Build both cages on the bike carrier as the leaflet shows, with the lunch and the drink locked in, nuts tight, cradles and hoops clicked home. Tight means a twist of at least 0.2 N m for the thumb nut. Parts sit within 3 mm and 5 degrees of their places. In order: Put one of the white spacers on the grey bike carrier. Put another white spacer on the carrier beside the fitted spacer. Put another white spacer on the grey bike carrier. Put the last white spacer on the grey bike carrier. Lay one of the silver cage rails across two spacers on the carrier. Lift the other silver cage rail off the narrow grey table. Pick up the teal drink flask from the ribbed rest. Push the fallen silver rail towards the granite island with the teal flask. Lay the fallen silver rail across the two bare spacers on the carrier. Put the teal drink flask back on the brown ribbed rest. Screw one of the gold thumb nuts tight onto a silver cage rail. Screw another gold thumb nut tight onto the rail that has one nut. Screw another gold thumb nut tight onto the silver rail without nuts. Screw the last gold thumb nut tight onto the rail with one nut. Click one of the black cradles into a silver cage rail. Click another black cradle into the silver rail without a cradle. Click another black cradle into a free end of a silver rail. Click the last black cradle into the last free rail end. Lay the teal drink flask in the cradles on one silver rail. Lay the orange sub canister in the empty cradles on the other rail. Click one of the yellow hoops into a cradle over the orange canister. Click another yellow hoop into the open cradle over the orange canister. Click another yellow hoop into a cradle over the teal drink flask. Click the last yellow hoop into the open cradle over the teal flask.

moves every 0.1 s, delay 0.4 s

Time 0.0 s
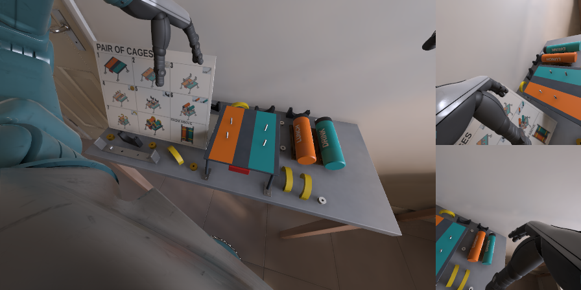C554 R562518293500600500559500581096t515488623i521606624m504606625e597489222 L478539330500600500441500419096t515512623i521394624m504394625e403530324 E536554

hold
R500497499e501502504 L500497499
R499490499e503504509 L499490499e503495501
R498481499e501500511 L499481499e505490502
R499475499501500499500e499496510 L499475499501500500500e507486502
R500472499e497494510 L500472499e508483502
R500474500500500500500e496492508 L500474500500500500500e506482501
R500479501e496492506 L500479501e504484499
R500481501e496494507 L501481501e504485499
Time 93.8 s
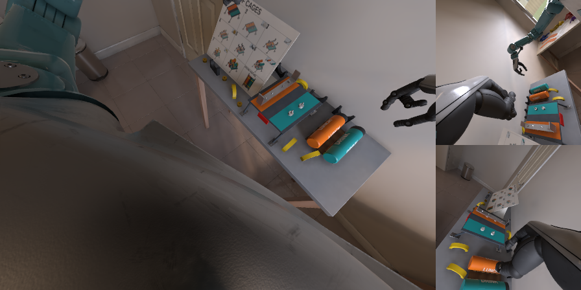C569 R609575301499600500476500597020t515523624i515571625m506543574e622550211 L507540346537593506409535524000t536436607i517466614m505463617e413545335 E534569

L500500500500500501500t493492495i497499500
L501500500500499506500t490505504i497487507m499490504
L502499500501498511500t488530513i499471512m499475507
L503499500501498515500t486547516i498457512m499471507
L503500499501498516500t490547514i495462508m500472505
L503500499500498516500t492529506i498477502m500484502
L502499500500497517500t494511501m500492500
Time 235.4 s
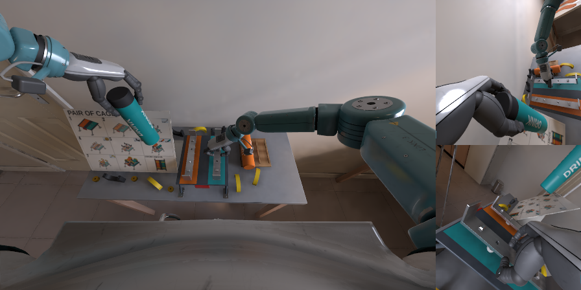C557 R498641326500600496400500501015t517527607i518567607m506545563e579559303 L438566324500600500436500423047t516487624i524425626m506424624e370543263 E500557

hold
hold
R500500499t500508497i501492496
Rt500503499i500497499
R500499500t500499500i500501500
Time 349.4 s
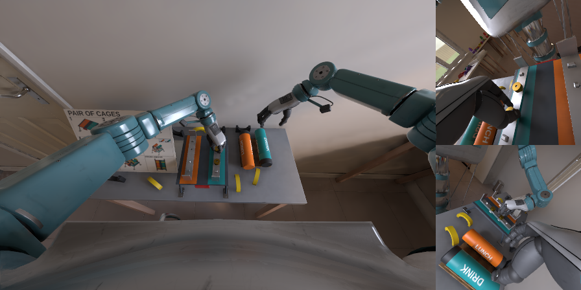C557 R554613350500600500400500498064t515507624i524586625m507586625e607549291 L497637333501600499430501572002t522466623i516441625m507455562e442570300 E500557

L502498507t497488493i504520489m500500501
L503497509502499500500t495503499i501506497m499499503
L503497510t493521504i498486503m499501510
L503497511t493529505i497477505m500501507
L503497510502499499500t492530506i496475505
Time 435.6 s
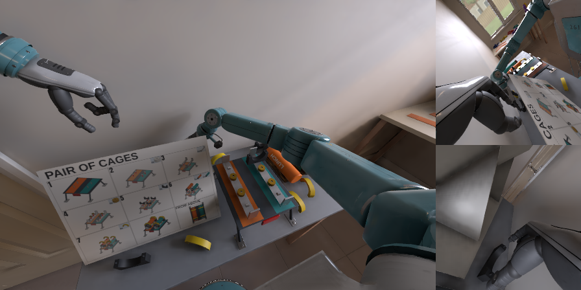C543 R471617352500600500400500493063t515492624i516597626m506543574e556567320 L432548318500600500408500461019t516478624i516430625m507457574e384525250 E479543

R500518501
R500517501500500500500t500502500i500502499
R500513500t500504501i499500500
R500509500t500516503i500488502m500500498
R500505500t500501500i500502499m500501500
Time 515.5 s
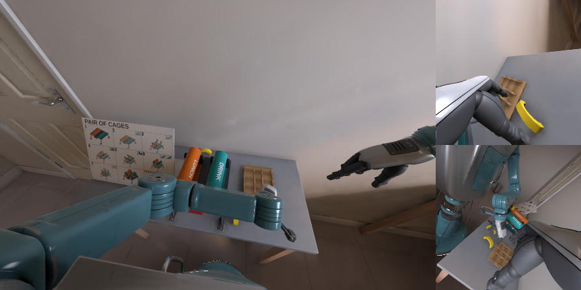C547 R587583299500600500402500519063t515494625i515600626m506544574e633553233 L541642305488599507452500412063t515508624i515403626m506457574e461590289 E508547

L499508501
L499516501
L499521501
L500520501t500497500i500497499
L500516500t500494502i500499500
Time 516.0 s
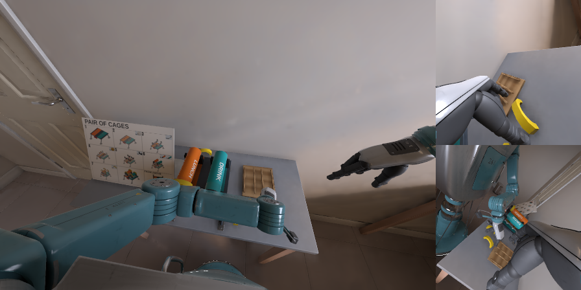C547 R587583299500600500402500519063t515494625i515600626m506544574e633553233 L541645305488599507454500411063t515508624i515403626m506457574e462591288 E508547

L500510500t500483503i500510502m500500498
L500505500t500499500i500498499m500500501
Lt500488501i501509502m500500499
L499503499499500501500t501476500i502523502m500500497
Lt501464498i502533500
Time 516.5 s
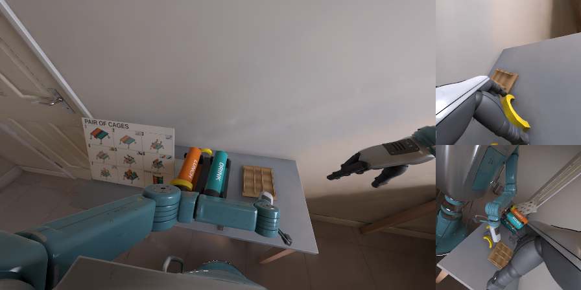C547 R587583299500600500402500519063t515494625i515600626m506544574e633552233 L541653306488599507454501411057t515502626i515404627m506457574e462593285 E508547

Lm500500497
L499503499i502530500m500500497
Lt502464498m500500497
Li502528500m500500497
Lm500500497
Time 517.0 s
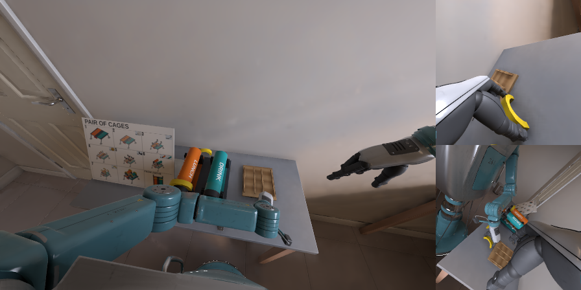C547 R587583299500600500402500519063t515494625i515600626m506544574e633553233 L541653306488599507454501411052t515500626i514409627m506457570e462593285 E508547

hold
L499501499m500500497
L497491500499504501500
L495479502499509501500
L492464507499513501500i502527500m500499499
L488455510499515500500
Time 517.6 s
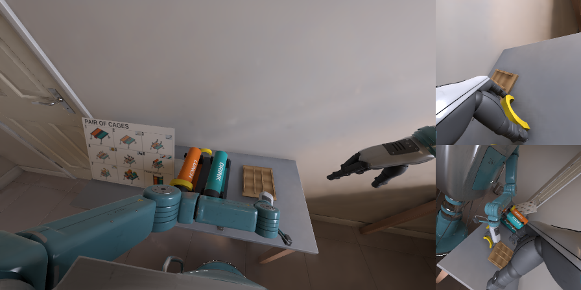C547 R587583299500600500402500519063t515494625i515600626m506544574e633553233 L541653306488599507454501411052t515500626i514410628m506457565e462593285 E508547

L483453513500516500500
L480454515500515500500e469475526
L477456517500515500500
L474458518500516500500
L471462520500517500500
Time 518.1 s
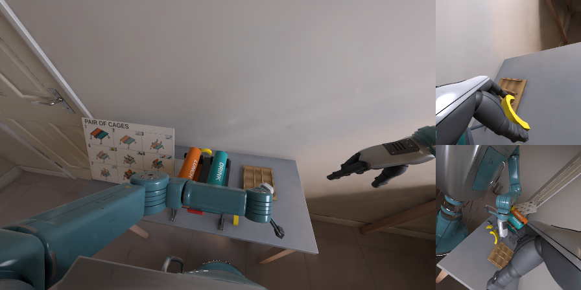C547 R587583299500600500402500519063t515494625i515600626m506544574e633552233 L535635309490599509434500425052t515500625i516410628m506456563e451587295 E508547

L468465522499517500500
L465470523499517501500
L463474524500517500500
L461480526500517500500
L459485526500517500500
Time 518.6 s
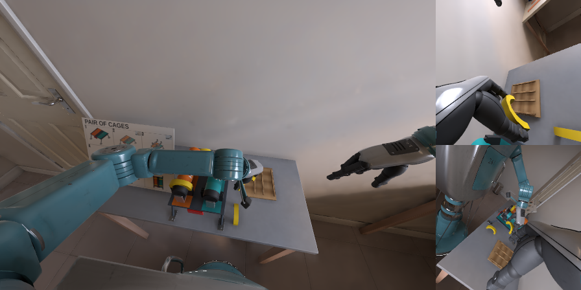C547 R587583299500600500402500519063t515494625i515600626m506544574e633553233 L521613320493599512415501448052t515500625i516410628m506456563e430572305 E508547

L457491527500518500500
L456496527499518500500
L456502527499518500500
L456507526500518500500
L457513525500517500500
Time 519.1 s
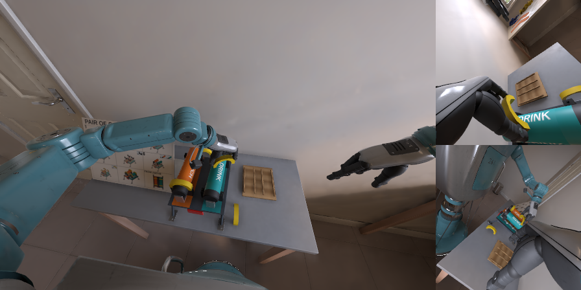C547 R587583299500600500402500519063t515494625i515600626m506544574e633553233 L499603333498599514403501477052t515500625i516410628m506456563e408561303 E508547

L461517523500516500500t503463498i501526500m500499499
L472519516500513501500
L484518509501509501500
L493512504501505500500e502501501
L498504501500502500500
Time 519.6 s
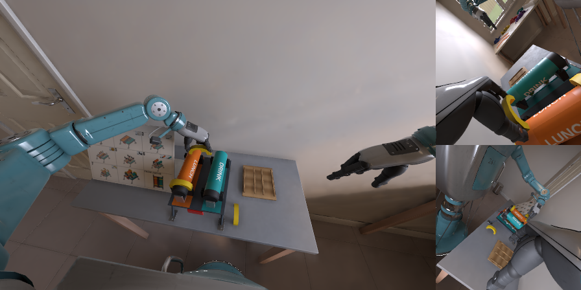C547 R587583299500600500402500519063t515494625i515600626m506544574e633553233 L477608347503599513400502508052t516500626i516410628m506455563e399560298 E508547

L499500500500500501500
hold
L500500500
hold
L500503501501500499500
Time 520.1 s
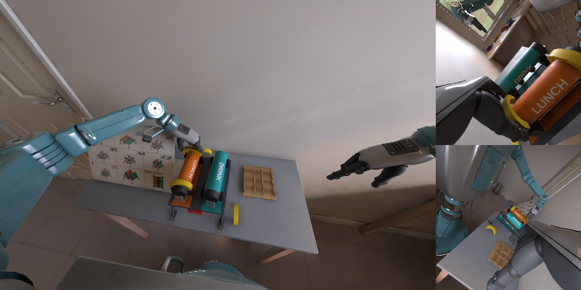C547 R587583299500600500402500519063t515494625i515600626m506544574e633553233 L472613349503599513401501517053t516500626i515410628m506455562e400561298 E508547

L500507502501501498500
L500508501
L501506501
L501507500
L500510500
L500511500
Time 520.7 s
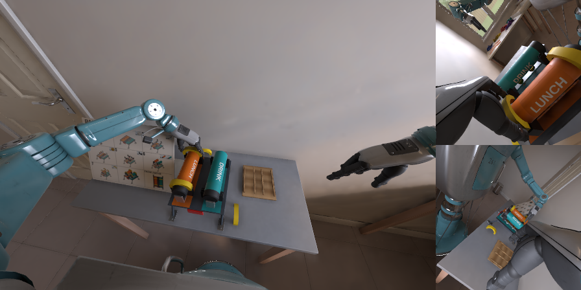C547 R587583299500600500402500519063t515494625i515600626m506544574e633553233 L472615350505599514402502518053t517500626i515410628m506455562e400562298 E508547

L499514500
L499515500t501464498i502529499
hold
hold
hold
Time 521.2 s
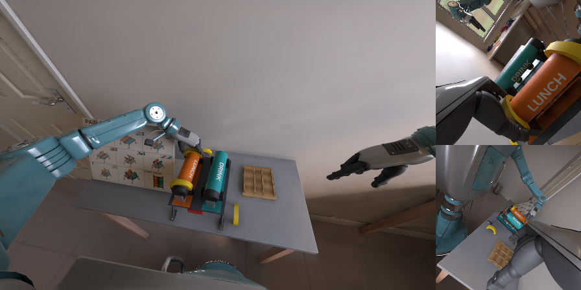C547 R587583299500600500402500519063t515494625i515600626m506544574e633553233 L472617350506599515402503518053t516501625i515410628m506455562e400564298 E508547

L498509500
L498505500
L498501500
L498498500
L499497500
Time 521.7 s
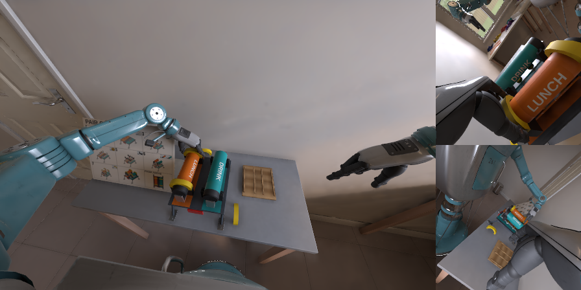C547 R587583299500600500402500519063t515494625i515600626m506544574e633553233 L473617350506599515402503517054t516502625i515411628m506455562e400564298 E508547

hold
L499498500
hold
Lt500472500i501521500
Lt500491501i500507501
L499499500t500501500i500499500
L499500500t500501500i500499500
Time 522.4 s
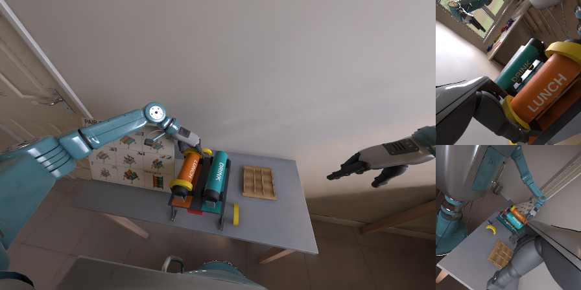C547 R587583299500600500402500519063t515494625i515600626m506544574e633553233 L472617350506599514402503518054t516502625i515411628m506455562e400564297 E508547

L499500500t500502500i500499500
Lt500502500i500499500
Lt500504500i500499500
L500494500
L500488500t499501500i500491498m500502512
L500485500t499492502i500499500m500502511
L500488499t500479503i501513502m500501507
L500493500t500501499i500497499m500499504
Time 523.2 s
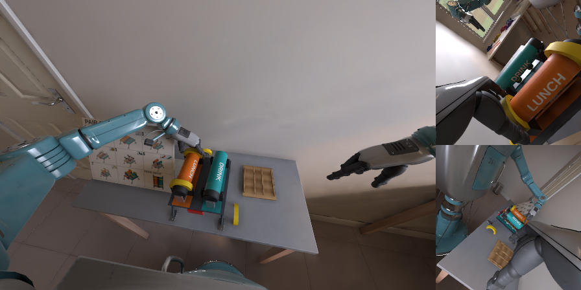C547 R587583299500600500402500519063t515494625i515600626m506544574e633553233 L472617350505599514402502518061t516507625i515407627m506455562e400563297 E508547

Lt500497500i500502500m500500501
Lt500488500i501513500m500500499
Lt500503500i500494499m500500501
Lt500494500i500499500m500500498
Lt500509497i499479496m500500502
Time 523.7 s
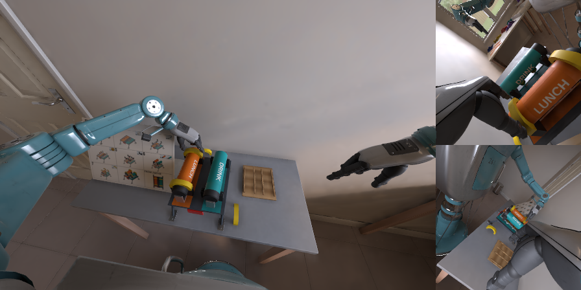C547 R587583299500600500402500519063t515494625i515600626m506544574e633553233 L472611350505599514402502518049t515497626i515410628m506456573e399561298 E508547

Lt500500498
Lt500499498
Lt500492499
Lt500490500i500496499
Lt500489500
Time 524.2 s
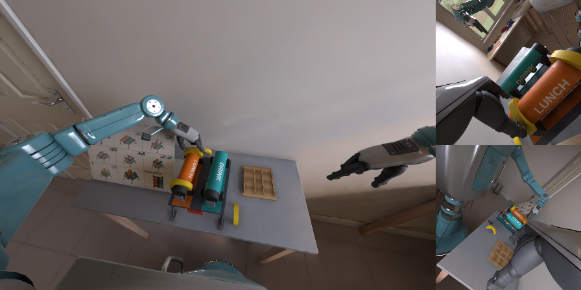C547 R587583299500600500402500519063t515494625i515600626m506544574e633553233 L472611350505599514402502518049t515495626i515407627m506457573e399561298 E508547

Lt500489500
Lt500496499i500505501
Lt501484497i501521503m500500497
Lt502471493i501535502
Lt503468491i502536498m500500497
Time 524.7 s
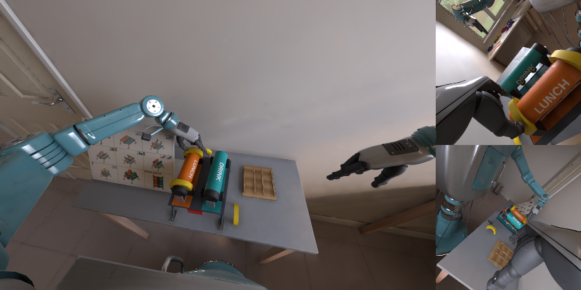C547 R587583299500600500402500519063t515494625i515600626m506544574e633553233 L472611350505599514402502518044t515487625i515399625m506457574e399561298 E508547

L502500499500500499500t502475494i501518498m500500497
Lt502478495i501513497m500500497
L502506499i502517492m500500497
Lt501493500i501509496m500500497
Lt501489500i500500498m500500497
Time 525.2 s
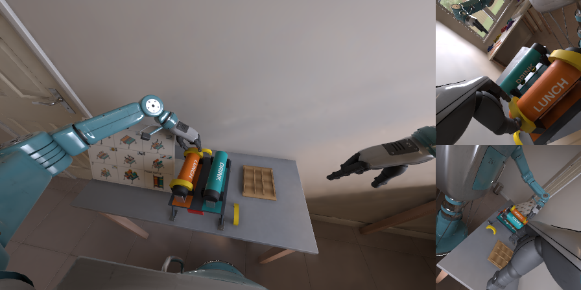C547 R587583299500600500402500519063t515494625i515600626m506544574e633553233 L472610350505599515402502517012t515470622i516429628m506457571e399561298 E508547

Lt501492501i499491502m500500497
L502506499499499500500t500515503i498488503m500500506
L502503499499495500500t500519502
L501502500499494500500t500521501m500500507
Lt500516500m500500502
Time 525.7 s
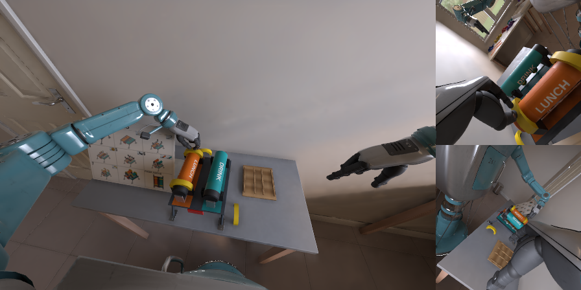C547 R587583299500600500402500519063t515494625i515600626m506544574e633553233 L472609350505599515402502517000t515463623i517440623m506456566e399560298 E508547

Lt500501500m500500502
Lt500495500
hold
L500495500
L500487500
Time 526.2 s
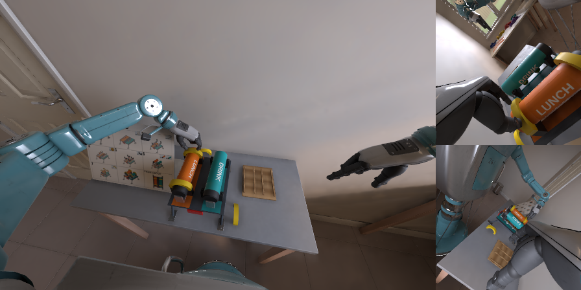C547 R587583299500600500402500519063t515494625i515600626m506544574e633553233 L472609350504599514401502511025t515483625i515430625m506457573e398560297 E508547

L500483500
L500483500
L500488500
L500495500
hold
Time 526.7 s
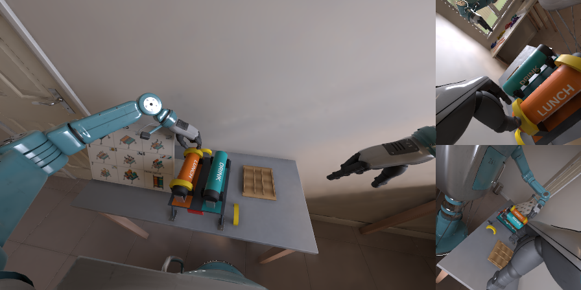C547 R587583299500600500402500519063t515494625i515600626m506544574e633553233 L472606350504599514401502511019t515477625i515430625m506457574e398559297 E508547

hold
hold
hold
hold
hold
L500494502500494500500
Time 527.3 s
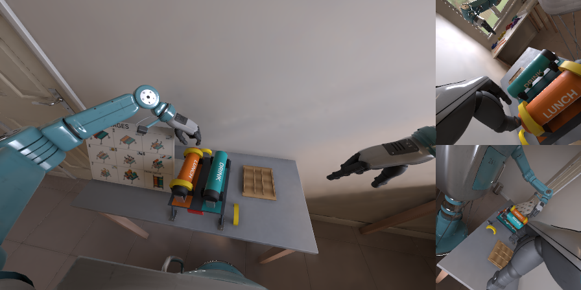C547 R587583299500600500402500519063t515494625i515600626m506544574e633553233 L472602350504599514401502511019t515477625i515430625m506457574e398558298 E508547

L500489505500487500500
L500487509500484500500
L500490512500483500500
L501493514500482500500
L501495514500482500500
L501498513500482500500
L502501513500482500500
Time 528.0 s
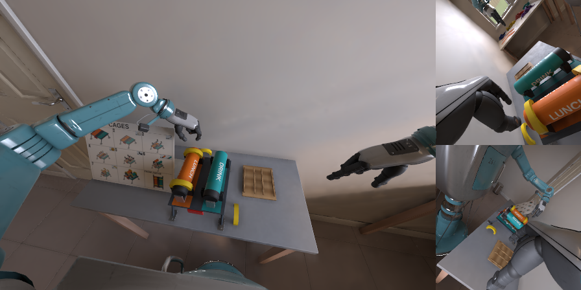C547 R587583299500600500402500519063t515494625i515600626m506544574e633553233 L472597353501599515401502490019t515477625i515430625m506457574e396555298 E508547

L502505513500482501500e505498504
L502507513500482501500e505498504
L503509512500482500500e506501504
L503512511500482500500
L504515511500482500500
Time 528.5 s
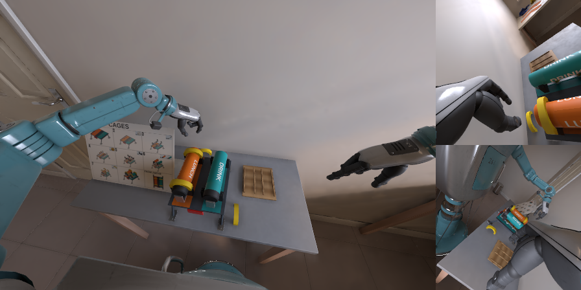C547 R587583299500600500402500519063t515494625i515600626m506544574e633553233 L472597360495599513410501457019t515477625i515430625m506457574e398554299 E508547

L504518511500482500500
L504520511500482500500
L504522511500482500500
L505525511500481500500
L505526511500481501500
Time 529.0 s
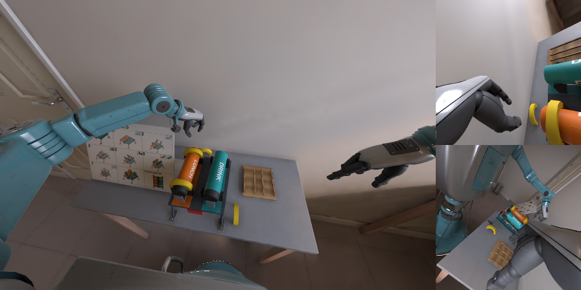C547 R587583299500600500402500519063t515494625i515600626m506544574e633552233 L474604367491599511429501430019t515477625i515430625m506457574e403556301 E508547

L505528512500482501500
L505528513500482500500
L505529512500482500500
L504529512501482500500
L504529512501482500500
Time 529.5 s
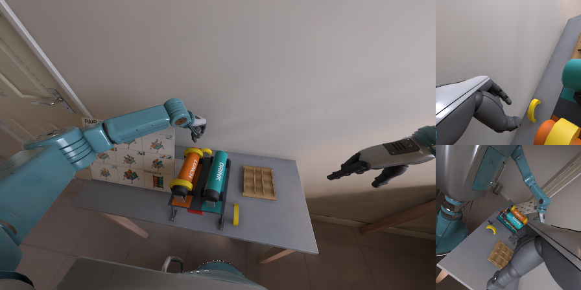C547 R587583299500600500402500519063t515494625i515600626m506544574e633552233 L476617373487599506457500410019t515477625i515430625m506457574e413564304 E508547

L504528512500482500500e533509502
L504526512500483500500e535506501
L503523510501483500500e535506500
L502519506501484500500
L501513503500487500500
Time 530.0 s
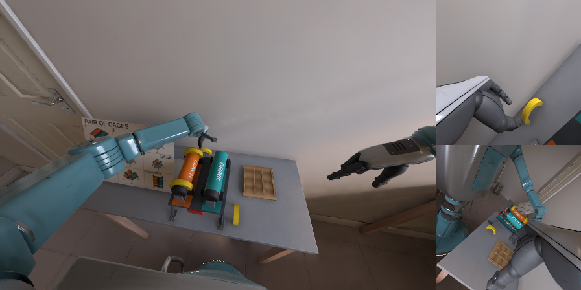C547 R587583299500600500402500519063t515494625i515600626m506544574e633552233 L478633379486599501489499401019t515477625i515430625m506457574e429571305 E508547

L500506502500492500500
L500502501
L500500500
hold
L500502500
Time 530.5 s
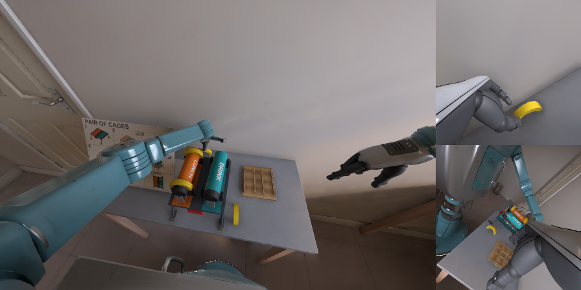C547 R587583299500600500402500519063t515494625i515600626m506544574e633553233 L479641382486599498515500401019t515477625i515430625m506457574e443573305 E508547

L500509501
L500516501t500497500i500503500
L500516500t500493499i500506499
L500512500t500497500i500502500
Lt501492498i501507498m500500499
L500502500t500501500i500499500m500499500
